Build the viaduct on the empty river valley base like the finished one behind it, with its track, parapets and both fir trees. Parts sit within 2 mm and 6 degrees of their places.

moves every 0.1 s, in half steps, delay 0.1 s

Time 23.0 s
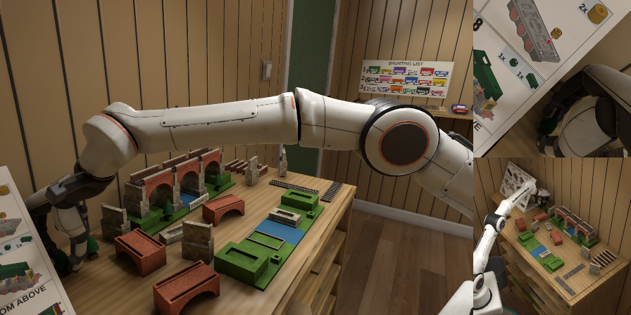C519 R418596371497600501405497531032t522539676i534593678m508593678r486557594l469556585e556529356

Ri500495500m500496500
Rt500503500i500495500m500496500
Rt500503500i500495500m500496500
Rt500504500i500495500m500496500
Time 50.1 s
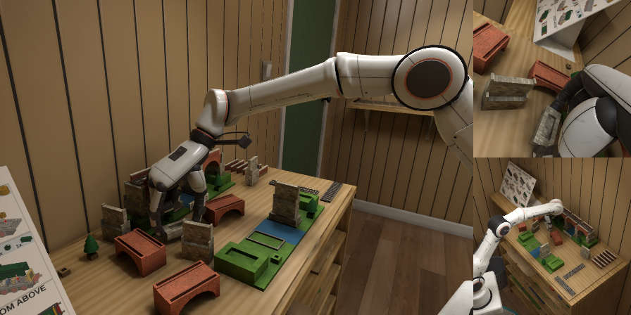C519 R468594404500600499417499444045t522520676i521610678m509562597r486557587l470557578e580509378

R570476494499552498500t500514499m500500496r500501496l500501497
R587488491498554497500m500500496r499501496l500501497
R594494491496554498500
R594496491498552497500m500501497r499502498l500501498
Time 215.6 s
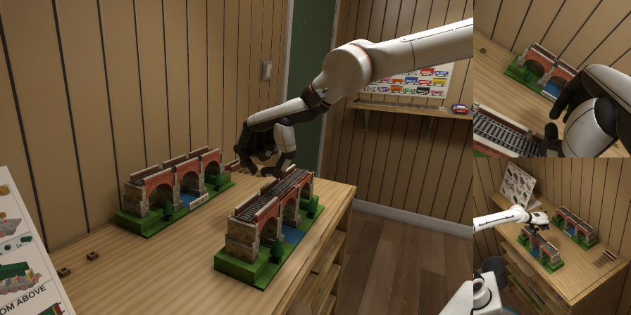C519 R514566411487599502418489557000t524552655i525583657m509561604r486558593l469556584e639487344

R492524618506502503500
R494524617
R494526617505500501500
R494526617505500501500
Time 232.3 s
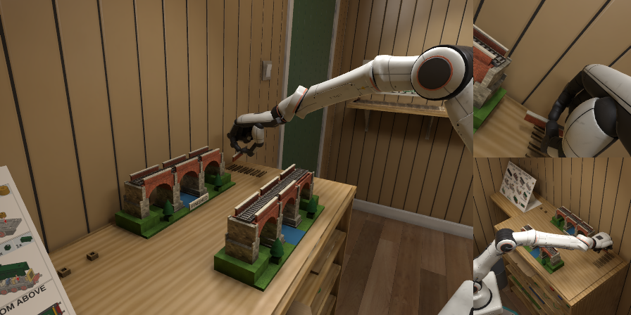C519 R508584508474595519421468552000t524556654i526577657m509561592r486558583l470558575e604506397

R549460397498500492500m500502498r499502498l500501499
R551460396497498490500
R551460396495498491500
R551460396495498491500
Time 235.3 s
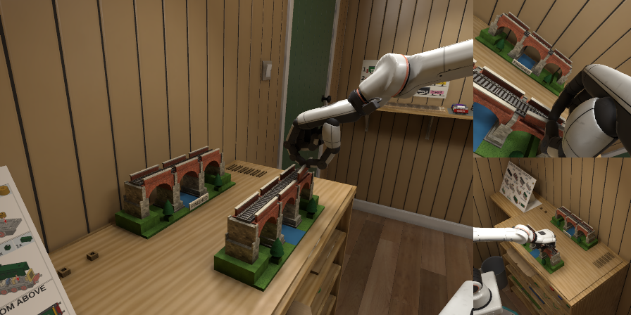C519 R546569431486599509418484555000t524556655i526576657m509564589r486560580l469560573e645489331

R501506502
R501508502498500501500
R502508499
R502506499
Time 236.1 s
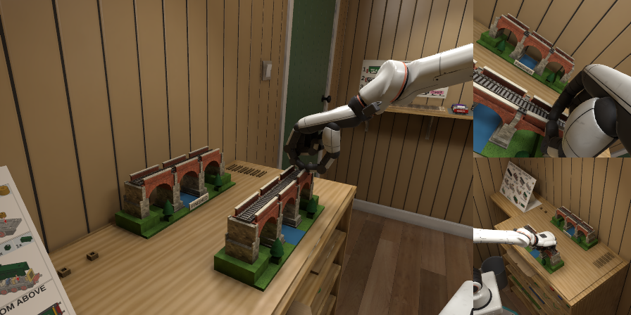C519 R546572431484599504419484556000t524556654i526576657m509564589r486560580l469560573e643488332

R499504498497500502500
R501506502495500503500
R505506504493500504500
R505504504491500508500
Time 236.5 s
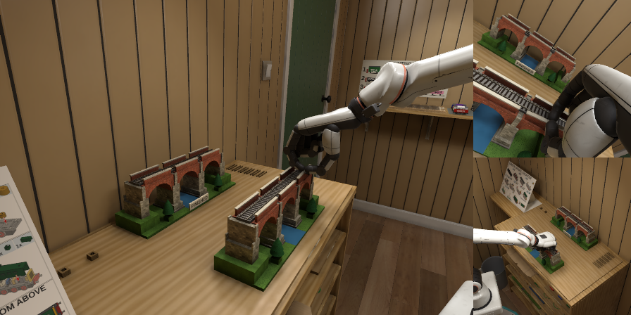C519 R545573431483598503419484556000t524556654i526576657m509564589r486560580l469560573e643488333

R503504505491500508500
R501504506493500504500
hold
hold
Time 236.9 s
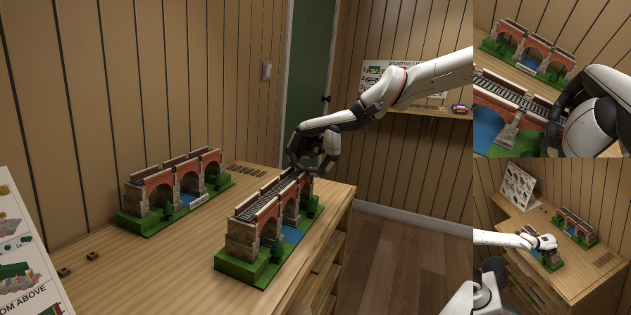C519 R546574432478598496419484557000t524556654i526576657m509564589r486560580l469560573e640488335

R502498499
hold
hold
hold
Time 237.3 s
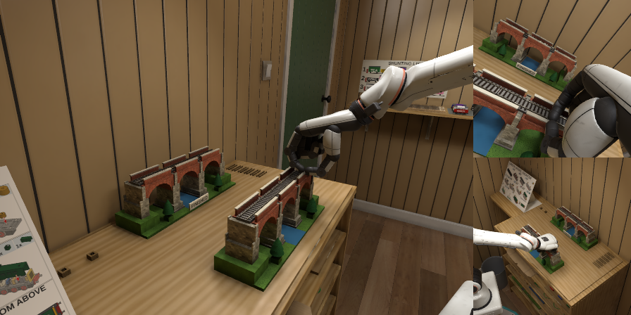C519 R546574432478598496419484557000t524556654i526576657m509564589r486560580l469560573e640488335

Rt501504498i501497498
Rt500499500i500499500
Ri500501500
Rt500498500i500502500
Rt500497500i500503500
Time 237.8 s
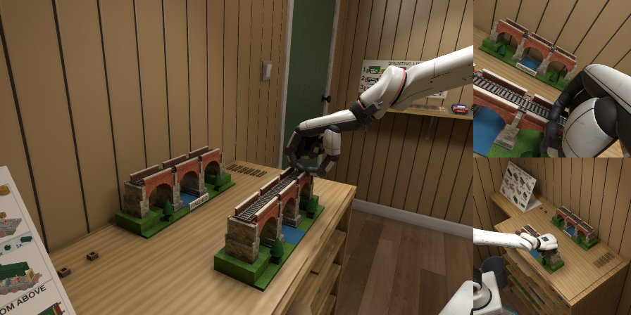C519 R546574432478598496419484557000t524555654i526577657m509564589r486560580l469560573e640488335

Rt500496500i499504500
Ri499506500m500498506r500500504l501497503
Rt500498500i499506499m500499508r500498505l500498504
Ri500503500m499499508r501496506l501497508
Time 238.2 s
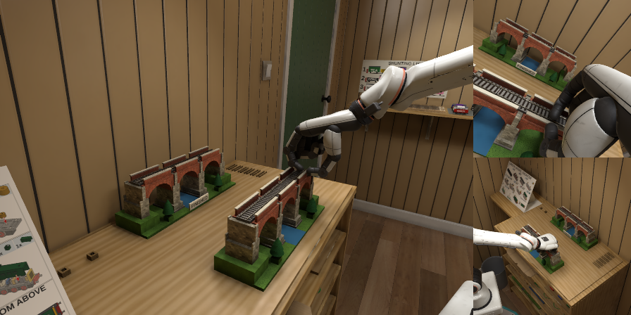C519 R546574432478598496419484557000t524551655i525582657m509563592r486560582l469558574e640488335

Ri500499500r500498508l500499505
R500494500i500498500m500500503r500500506
R502484499m500500503r500501505l501500502
R503464501502500499500m500500503r500500503l501500502
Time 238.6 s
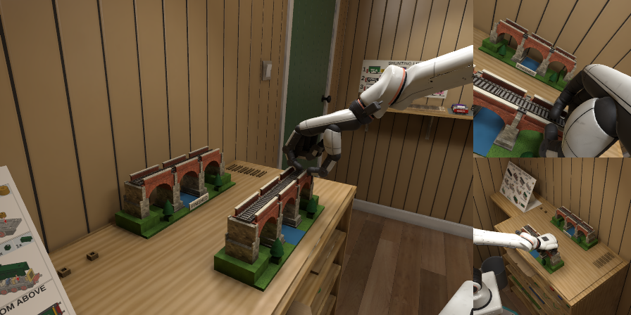C519 R545573432478598496419484557001t524551655i525583657m509562598r486558590l469556580e640488335

R504442502502500496500m500500503r500500503l501500502
R519432512504500491500m500500503l500500502
R546436531505502488500m500500503r500500501l500500502
R569446548505502488500m500500503
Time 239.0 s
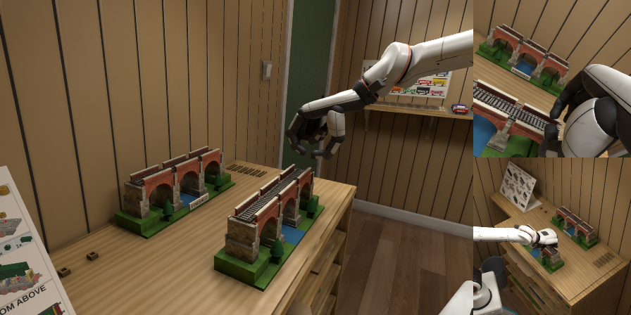C519 R549561434483598499419486557001t524550655i525583657m509562602r486558593l469556583e642488332

R581456555505500488500m500500503l501499501
R581466555505500488500
R569474548505500488500
R552480534503500489500
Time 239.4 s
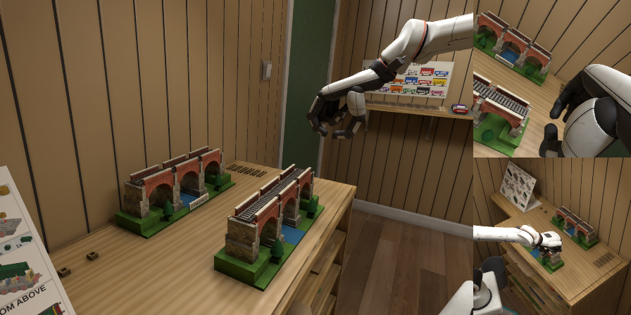C519 R566552445490599503419490557001t524550655i525583657m509562605r486557594l470555584e639488332

R535486524502502492500
R519494512
R507498505
hold
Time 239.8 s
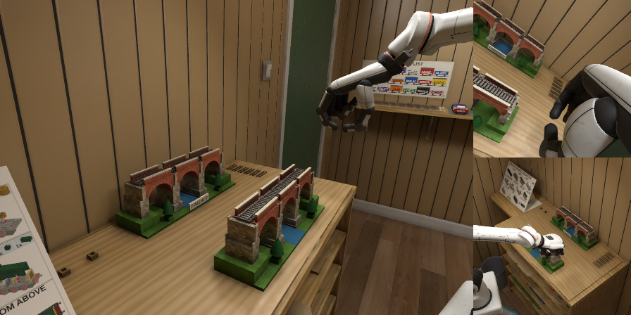C519 R572549450494600504419493558001t524550655i525583657m509562605r486557594l470555584e637488333

hold
hold
hold
hold
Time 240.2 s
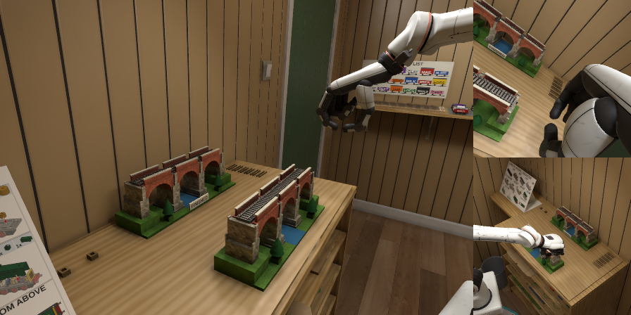C519 R572549450495600504419493558001t524550655i525583657m509562605r486557594l470555584e637488333

hold
hold
hold
hold
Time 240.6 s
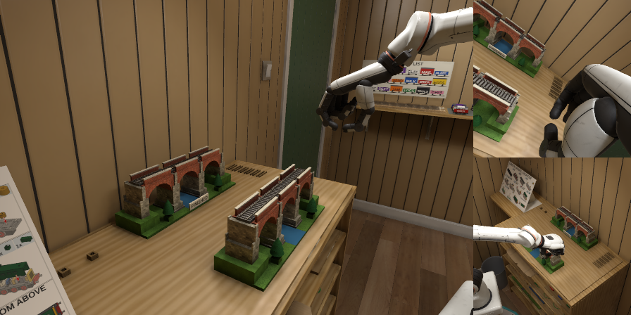C519 R572549450495600504419493558001t524550655i525583657m509562605r486557594l470555584e637488333

done
